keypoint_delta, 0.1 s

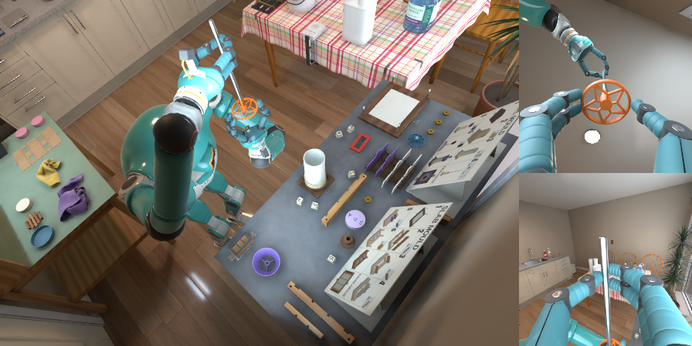R -159 383 548, 27 0 96, 96 -1 -27, 2, tips 0 -10 145, 12 9 146, -12 9 146. L -153 608 558, 0 -100 0, 86 0 51, 69, tips 0 45 146, 12 -40 147, -12 -42 147. Base. Camera 1173, -16 85 50, 98 18 0

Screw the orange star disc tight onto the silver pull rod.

R500500500504500499495500501t500527484i500476487m500473484 L500499501468501525531501473t500499500i500501500m500501500 B500500500
